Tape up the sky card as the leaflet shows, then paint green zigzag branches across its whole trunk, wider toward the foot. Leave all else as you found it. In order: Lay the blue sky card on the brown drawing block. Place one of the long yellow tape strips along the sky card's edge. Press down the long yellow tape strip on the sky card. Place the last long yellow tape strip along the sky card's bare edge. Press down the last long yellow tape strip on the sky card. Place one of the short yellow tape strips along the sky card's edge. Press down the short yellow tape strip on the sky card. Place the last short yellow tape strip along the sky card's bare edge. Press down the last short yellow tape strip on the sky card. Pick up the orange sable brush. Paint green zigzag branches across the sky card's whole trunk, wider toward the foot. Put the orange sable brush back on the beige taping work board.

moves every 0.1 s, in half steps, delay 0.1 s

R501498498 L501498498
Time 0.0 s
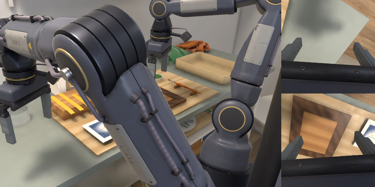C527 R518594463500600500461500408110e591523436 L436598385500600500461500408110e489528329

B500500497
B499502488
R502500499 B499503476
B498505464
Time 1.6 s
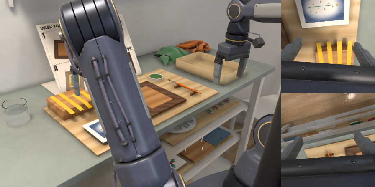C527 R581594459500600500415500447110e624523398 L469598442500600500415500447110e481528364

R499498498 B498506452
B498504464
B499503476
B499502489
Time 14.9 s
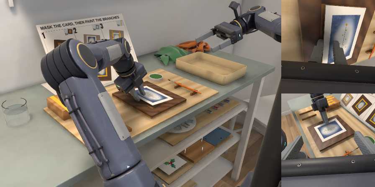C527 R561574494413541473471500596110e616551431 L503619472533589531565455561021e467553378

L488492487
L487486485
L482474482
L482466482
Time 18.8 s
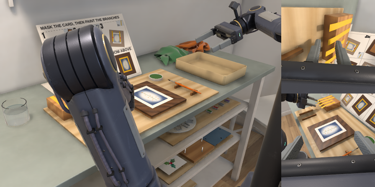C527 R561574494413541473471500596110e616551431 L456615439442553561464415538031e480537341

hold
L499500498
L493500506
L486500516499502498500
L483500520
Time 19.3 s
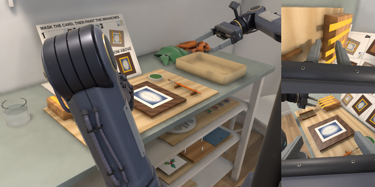C527 R561574494413541473471500596110e616551431 L455616440442553562464415539031e480537342

L485500515
L490500509
L493500506
hold
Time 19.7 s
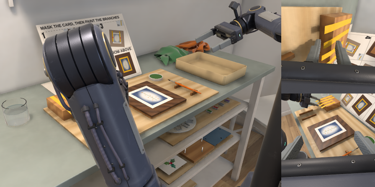C527 R561574494413541473471500596110e616551431 L452616443442554562463416539031e479537344

hold
hold
L499498498502500499470
hold
hold
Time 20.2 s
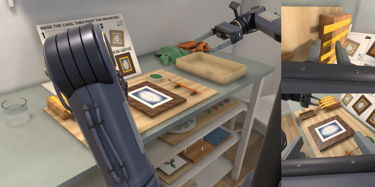C527 R561574494413541473471500596110e616551431 L452616444443553562463415539031e479537345

hold
hold
hold
hold
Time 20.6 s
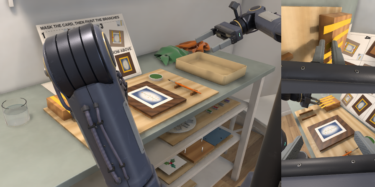C527 R561574494413541473471500596110e616551431 L452616443443553562463415539009e479537345

hold
L499494498498500499500
L496484501492500494500
L491470505486498487500
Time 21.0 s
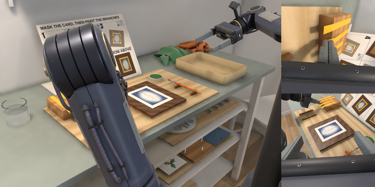C527 R561574494413541473471500596110e616551431 L452616444443554562463416539000e479537345

L488458508478498481500
L487450512474500476500
L485442515474500474500
L485436515474502476500
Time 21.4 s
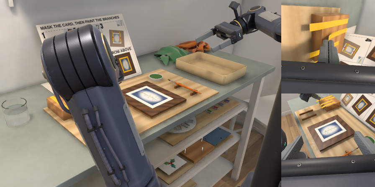C527 R561574494413541473471500596110e616551431 L450608446449568553453427549000e479537342

L487438514484502486500
L487442514
L490460509
L495478504
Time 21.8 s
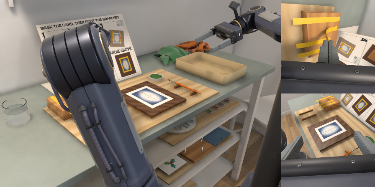C527 R561574494413541473471500596110e616551431 L447596449458579545446439558000e478538345

L497488503
L497490503
L497490503
L496488501
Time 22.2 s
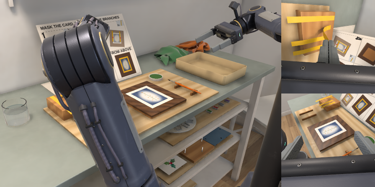C527 R561574494413541473471500596110e616551431 L446592450458579545446439558000e478538346

L495486504
L493484504
L488480510
L485478513
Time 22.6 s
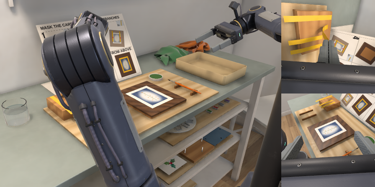C527 R561574494413541473471500596110e616551431 L445590451458579545446439558000e478538347

L482474518
L481472520
L479470521
L479470521
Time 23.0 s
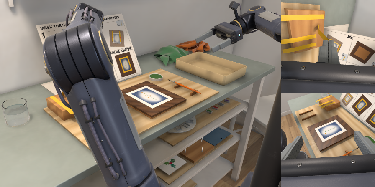C527 R561574494413541473471500596110e616551431 L441585455458579545446439558000e477539351

L482470516
L489474513
L505484509
L524492510
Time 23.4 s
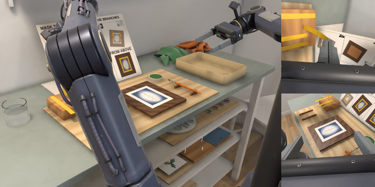C527 R561574494413541473471500596110e616551431 L438579459458579545446439558000e476540356

L539498514
L549498519
L558500527
L564498534
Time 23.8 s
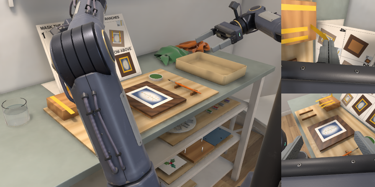C527 R561574494413541473471500596110e616551431 L444578462458579545446439558000e478540358

L572498542
L573498546
L578500548e520514557
L579502552
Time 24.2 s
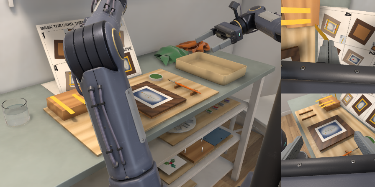C527 R561574494413541473471500596110e616551431 L458578471458579545446439558000e482541366

L580506554
L580508556
L580510556
L580510556
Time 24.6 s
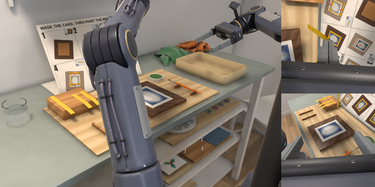C527 R561574494413541473471500596110e616551431 L474579482458579544446439558000e488544379

L576512553
L573512550
L565512544502500499500
L563512540
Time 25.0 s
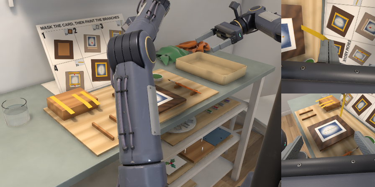C527 R561574494413541473471500596110e616551431 L490582493458579544446439558000e498551392

L555510534
L552508529
L541504520
L530502512
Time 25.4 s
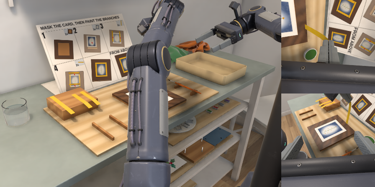C527 R561574494413541473471500596110e616551431 L502584501458579545446439557000e508559402

L516500504
hold
hold
hold
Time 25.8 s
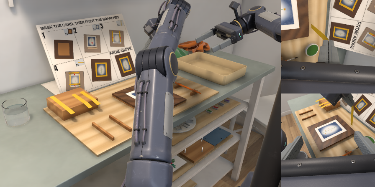C527 R561574494413541473471500596110e616551431 L507585503458579545446439557000e512562405

hold
hold
L497500497
hold
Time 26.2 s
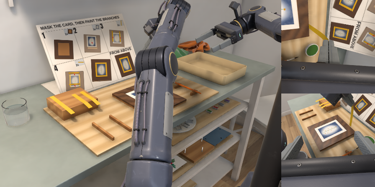C527 R561574494413541473471500596110e616551431 L507585503458579545446438557000e512562404

hold
hold
L512514484
L526528468
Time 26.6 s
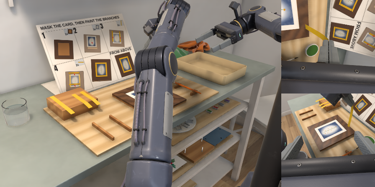C527 R561574494413541473471500596110e616551431 L506585503458579545446439557000e512562404

L532530460
L531520462
L529518465
L529516465
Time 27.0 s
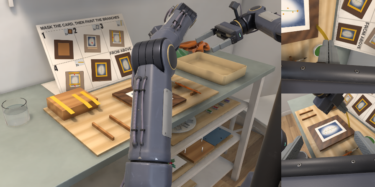C527 R561574494413541473471500596110e616551431 L512591497458579545446438557000e510555397

L527518465
L528522467
L526526468
L526526468
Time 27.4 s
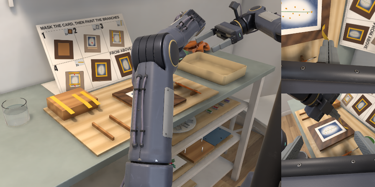C527 R561574494413541473471500596110e616551431 L518595491458579545446438557000e510551393

L524528468
L523528473
L523530473
L523532473
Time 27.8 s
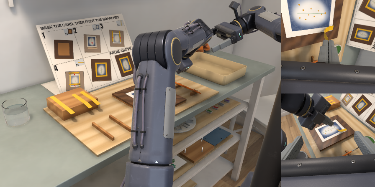C527 R561574494413541473471500596110e616551431 L524601485458579545446438557000e511548389

L521534473
L521534473
L516538477
L513540482
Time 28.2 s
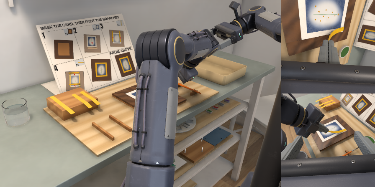C527 R561574494413541473471500596110e616551431 L528608480458579545446438557000e513547388

L507538490
L504532493
L503528495e497506511
L504526493
